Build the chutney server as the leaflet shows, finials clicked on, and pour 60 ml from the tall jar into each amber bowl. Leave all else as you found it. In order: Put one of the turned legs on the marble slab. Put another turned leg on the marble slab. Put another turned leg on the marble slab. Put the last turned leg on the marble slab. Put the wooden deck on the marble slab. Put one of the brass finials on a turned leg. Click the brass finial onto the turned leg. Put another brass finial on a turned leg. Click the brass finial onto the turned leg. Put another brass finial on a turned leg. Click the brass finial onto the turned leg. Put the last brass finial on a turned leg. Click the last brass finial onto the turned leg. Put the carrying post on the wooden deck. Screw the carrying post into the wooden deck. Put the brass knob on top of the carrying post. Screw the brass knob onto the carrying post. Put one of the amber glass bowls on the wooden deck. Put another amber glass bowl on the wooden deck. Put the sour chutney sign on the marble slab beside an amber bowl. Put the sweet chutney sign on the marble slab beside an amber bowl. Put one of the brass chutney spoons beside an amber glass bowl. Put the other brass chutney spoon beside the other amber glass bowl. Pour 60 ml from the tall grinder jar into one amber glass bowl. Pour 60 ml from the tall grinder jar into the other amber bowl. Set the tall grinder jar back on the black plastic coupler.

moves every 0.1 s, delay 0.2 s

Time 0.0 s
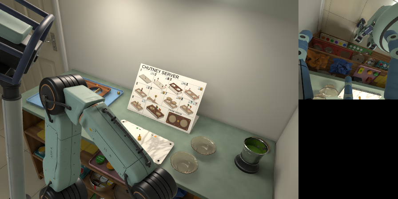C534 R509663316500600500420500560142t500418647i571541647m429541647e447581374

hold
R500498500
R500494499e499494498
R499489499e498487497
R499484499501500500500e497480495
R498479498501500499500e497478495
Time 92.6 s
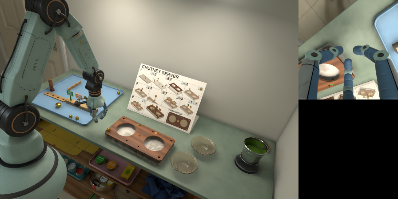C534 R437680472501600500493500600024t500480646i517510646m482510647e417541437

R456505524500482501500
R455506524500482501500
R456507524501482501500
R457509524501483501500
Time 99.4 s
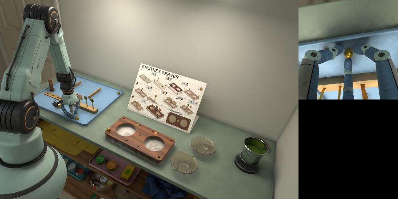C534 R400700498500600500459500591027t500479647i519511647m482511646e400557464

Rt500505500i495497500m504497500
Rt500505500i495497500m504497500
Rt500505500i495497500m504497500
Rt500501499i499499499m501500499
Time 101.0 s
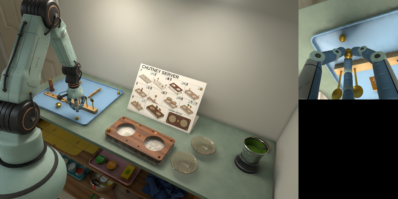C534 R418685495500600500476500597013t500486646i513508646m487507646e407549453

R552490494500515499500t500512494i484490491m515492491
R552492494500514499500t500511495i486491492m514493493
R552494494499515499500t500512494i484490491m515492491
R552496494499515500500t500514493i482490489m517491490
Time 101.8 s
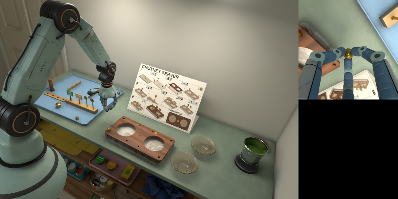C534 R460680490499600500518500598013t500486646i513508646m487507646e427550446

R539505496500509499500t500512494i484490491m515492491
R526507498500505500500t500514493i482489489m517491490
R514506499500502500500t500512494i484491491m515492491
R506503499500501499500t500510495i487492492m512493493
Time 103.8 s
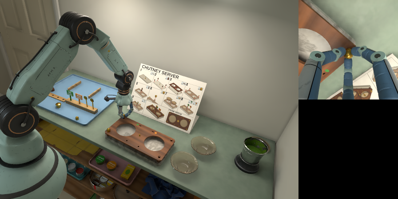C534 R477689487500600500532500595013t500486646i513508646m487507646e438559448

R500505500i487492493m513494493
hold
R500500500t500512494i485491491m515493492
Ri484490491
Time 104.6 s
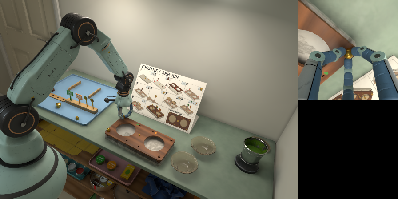C534 R477690487500600500532500595013t500486646i513508646m487507646e438560449

Rt500508496i489494494m510495494
Rt500502499i497498499m503499499
Rt500498500i501501500m499501500
Rt500496500i503502500m497502500
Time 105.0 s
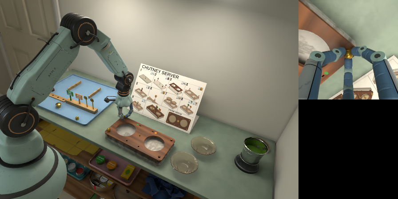C534 R477690487500600500532500595015t500485646i513508647m487508646e438560449

hold
Ri502501500
Rt500499500
Rt500499500i501500500m499500500
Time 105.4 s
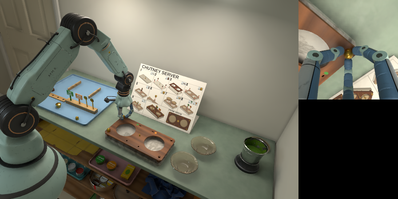C534 R477690487500600500532500595021t500482646i516510647m484509646e438560449

R500497500
R500491500t500499500
R500487500
R500491500
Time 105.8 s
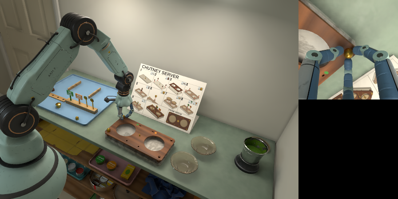C534 R477688487500600500532500595022t500481646i517510647m483509646e438559448

hold
hold
Rt500502500i498499500m501500500
R500501500t500504500i496498500m503498500
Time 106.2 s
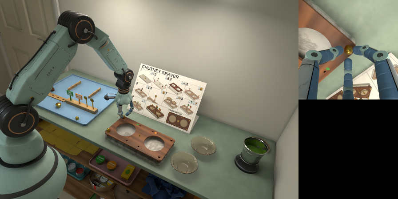C534 R477686487500600500532500595022t500480646i517510647m483509646e437557447

R500502500
R500502500t500504500i496497500m503498500
R500502500t500504500i496497500m503498500
R500502499t500504500i496497500m503498500
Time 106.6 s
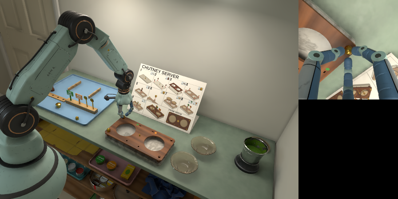C534 R477687487500600500532500595014t500485646i513507647m486508646e437558447

R500505499t500504501i495498500m503498501
R500509500t500504501i495498500m504498501
R500512500t500499500i499500500m500501500
R500515500t500505497i492495496m507497496
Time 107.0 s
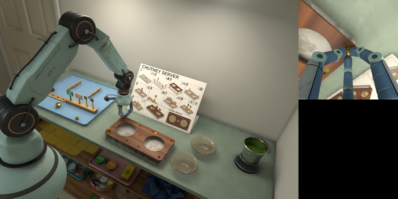C534 R477688487500600500532500595008t500488647i510506647m489506647e438558448

R500518500
R500519500i492496496
R501519500
R501518500
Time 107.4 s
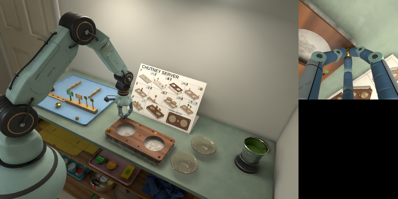C534 R477689487501600501532499595008t500488646i510505645m489506645e438559449

R500512500
R500505500
R501499500
R501496500
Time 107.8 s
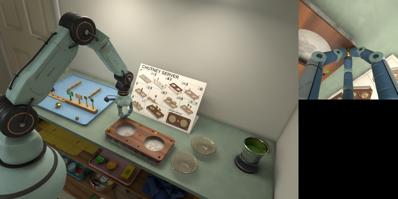C534 R477688487500600500532500595008t500489646i510506646m489506646e438559448

R500496500
hold
hold
hold
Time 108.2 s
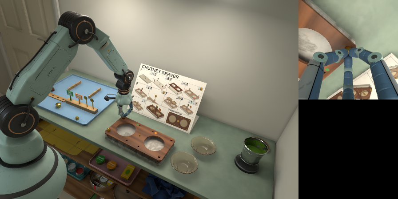C534 R477687487500600500532500595001t500492645i507504645m492505645e437558447

R500494500t500501499i496497498m503498498
R500487501t500498500i499500499m500500499
R498485511t500492501i507504501m494504501
R495487523500498500500t500489502i511506502m491506502
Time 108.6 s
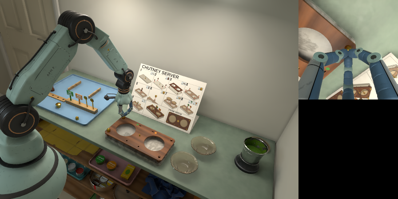C534 R477684487500600500532500595001t500491645i506504645m492504644e436556447

R491492537500495500500i510506502
R488495547501493500500
R487498553501493499500m497501501
R487501553501493499500
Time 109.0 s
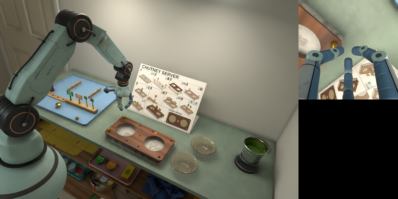C534 R474680502500600500526500597022t500481647i516509647m484509646e433559452

R487503554501492499500
R488503553502492499500
R487504553502492500500
R487506552501492500500
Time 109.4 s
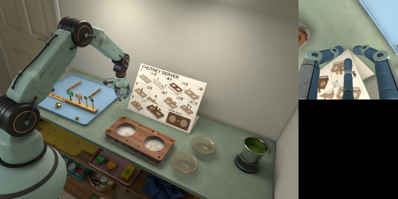C534 R469681528502600502513498599024t500480647i517510647m483510647e431569463

R488508552501492499500
R488509552502492499500
R489510550502493499500
R490512546502494499500
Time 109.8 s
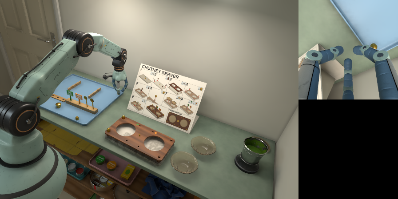C534 R464684551502600503501497600024t500480647i517510647m483510647e428587475

R493514533502496500500
R496512520502498500500
R499506509
hold
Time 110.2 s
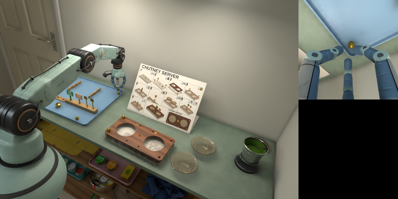C534 R461689563502600504496496600024t500480647i517510647m483510647e427610482

R500500501
hold
hold
B501505499
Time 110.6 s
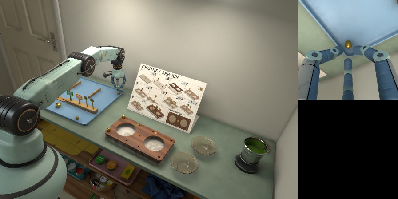C534 R461690564502600505496496600024t500480647i517510647m483510647e426611482

B501513499
B502520498
B502523498
B502520498
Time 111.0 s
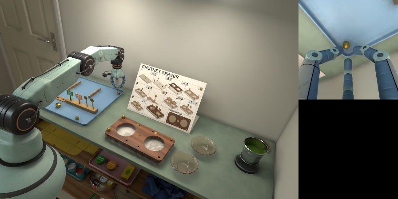C534 R457689567502600505497495600024t500480647i517510647m483510647e423611484

B501511499
hold
hold
hold
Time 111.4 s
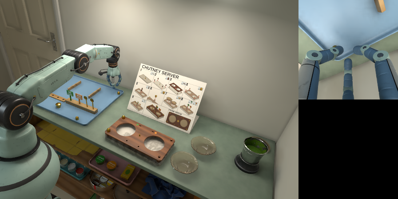C534 R453690569503600505497496600024t500480647i517510647m483510647e418611488

hold
hold
hold
R501499499
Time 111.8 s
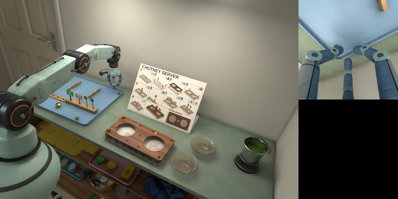C534 R454690569502600505497495600024t500480647i517510647m483510647e419611487

R502497496
R504495492500501499500
R510496491500503498500
R515499492500503497500
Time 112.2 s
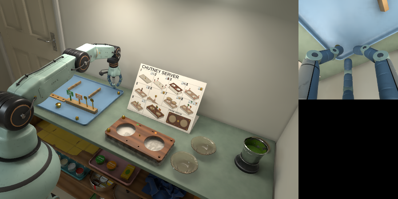C534 R455688567503600505498495600024t500480647i517510647m483510647e419607487

R515502494500502498500
R511503495500502498500
R505503497
R501501498
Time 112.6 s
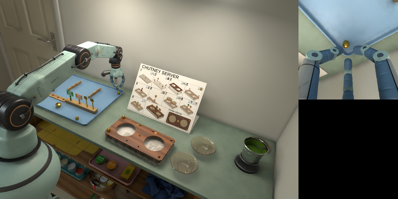C534 R461689564506600505501495600024t500480647i517510647m483510647e421604485

hold
hold
R501509501
R501517501
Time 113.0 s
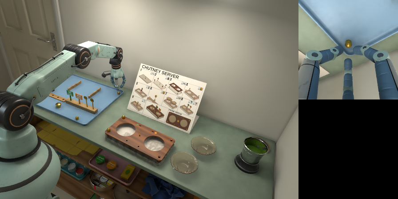C534 R461689564507600504502495600024t500480647i517510647m483510647e421603485

R501519501
R501516501
R501510501500500500500
hold
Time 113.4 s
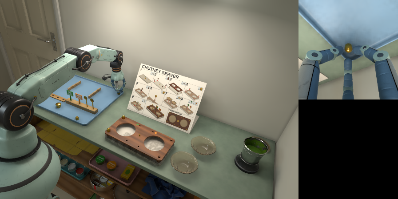C534 R461696564507600504502496600024t500480647i517510647m483510647e421609486

hold
hold
Rt500506500i495497500m505498500
hold
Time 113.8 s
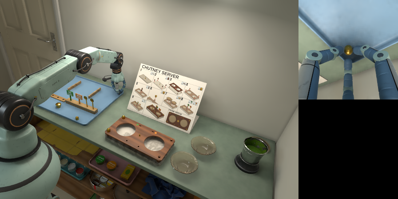C534 R461697564507600504502496600024t500480647i517510647m483510647e422610486

Rm505497500
Rt500506500i495497500m505497500
Rt500505500i495497500m505497500
Rt500505500i495497500m505497500
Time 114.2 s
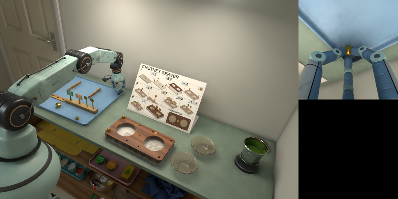C534 R461697564507600504502496600010t500488647i512507647m488507647e422610486

Rt500501499i499499499m505497499
Rt500503498i497498498m503498498
Rt500506497i493495496m506496496
Rt500505498i494496497m504498497
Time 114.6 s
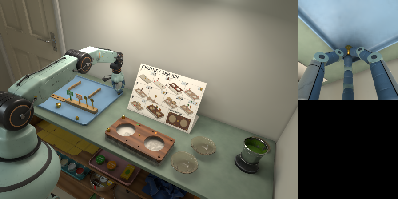C534 R461697564507600504502496600006t500489647i510506647m491505647e422610486

R499500499
R496501497
R493501494t500502499
R491501492i496498498
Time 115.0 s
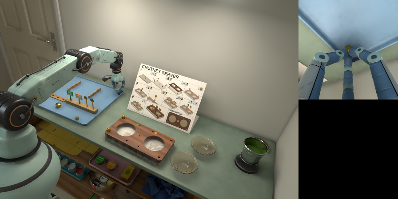C534 R461697564507600504502495600002t500492646i508505646m492504646e421608486

R490501492t500502499m504498498
R490501492
R492501493
R495501496
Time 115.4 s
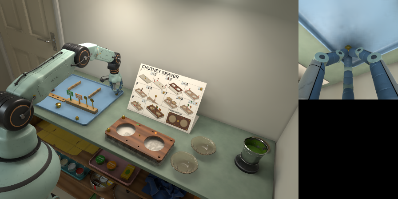C534 R457697560507600504502495600002t500492646i508505646m492504646e420600485

R498501498
hold
Rt500503499i495497498m505497498
hold
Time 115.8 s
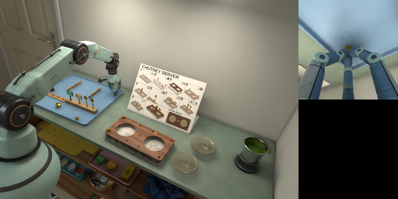C534 R455697559507600504502496600002t500492646i508505646m492504646e419598485

Rt500499499i499499498m501500498
Rt500492501i506503500m495504500
Rt500487501i510506500m490506500
Rt500487501i511506501m489507501
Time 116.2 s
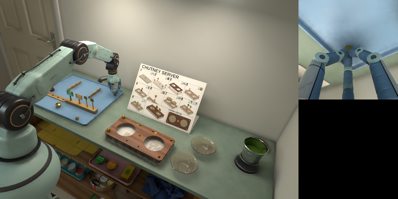C534 R455697559507600504502496600003t500491645i508505646m491505645e419598485

Ri507504501m493504501
Rt500497500
hold
R500499500
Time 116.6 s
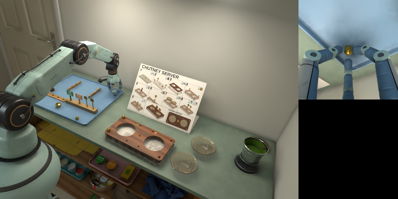C534 R456697559507600504502496600026t500478646i518510647m482511646e419598485

R500494500
R500489500499500501500
R501489500498497503500
R502491500497494504500
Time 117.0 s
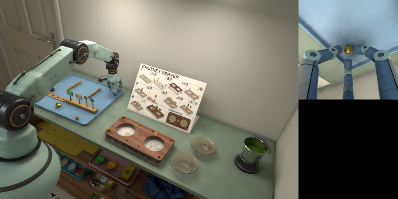C534 R455695559506600504502496600027t500478647i518510647m482511647e419597484

R502494500497493504500
R501496500498494504500
hold
hold
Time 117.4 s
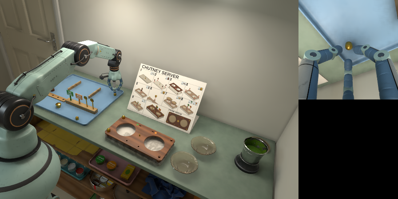C534 R456692559500600500493500600027t500478647i518510647m482511647e421601484

hold
R499505501
R499511501499500500500
R500515501
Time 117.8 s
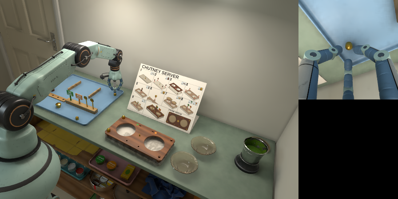C534 R456692559500600500492500600027t500478647i518510647m482511647e421601485

R500515501
R500513500
R500510500
R500506500
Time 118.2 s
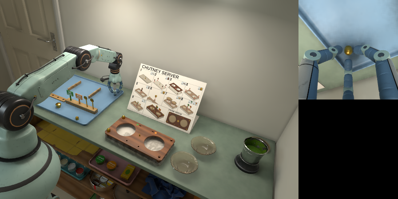C534 R456698559500600499492501600027t500478647i518510647m482511647e421607486

hold
hold
hold
Rt500505500i495497500m504497500
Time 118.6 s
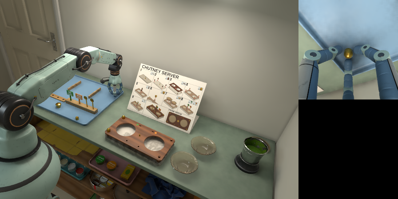C534 R456700559500600499492501600027t500478647i518510647m482511647e421608486

hold
Rt500505500m504497500
Rt500505500i495497500m505498500
Rt500505500i495497500m505498500
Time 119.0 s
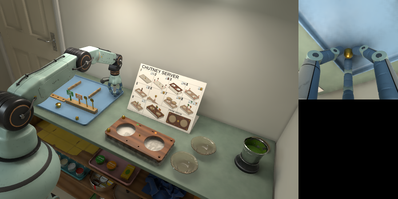C534 R456700559500600499492501600018t500483647i514508647m485508647e421608486

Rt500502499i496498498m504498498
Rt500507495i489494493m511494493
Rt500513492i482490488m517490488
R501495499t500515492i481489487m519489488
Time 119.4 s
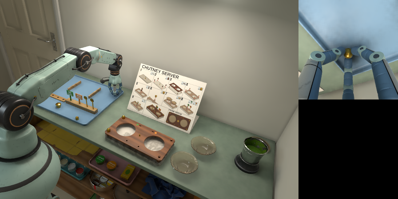C534 R456700559500600499492501600014t500484646i513507647m487507646e421608486

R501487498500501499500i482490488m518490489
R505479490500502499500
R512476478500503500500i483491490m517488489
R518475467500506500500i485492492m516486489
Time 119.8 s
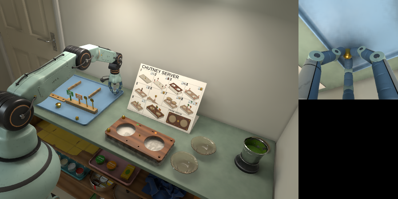C534 R457694556501600500494500600012t500485646i510505645m488509646e421601484

R522479460500508500500
R523483457500510500500
R524487455500510501500i486493491m516485489
R524489455499510501500
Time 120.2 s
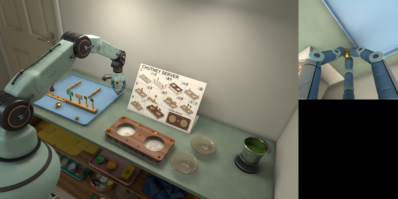C534 R465686541501600500505500600012t500484646i510505645m488509646e425582475

R524491455499510500500
R524492455499510500500
R525494454499510500500t500515492i487493492m516485488
R525495454499510500500
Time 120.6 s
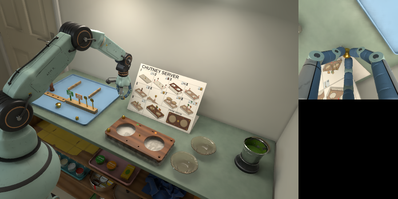C534 R476681519500600500521500598012t500484646i509506645m487508646e430571465

R525495454500511500500
R524496455500511500500
R524497454499510500500m516484487
R525497454499510500500
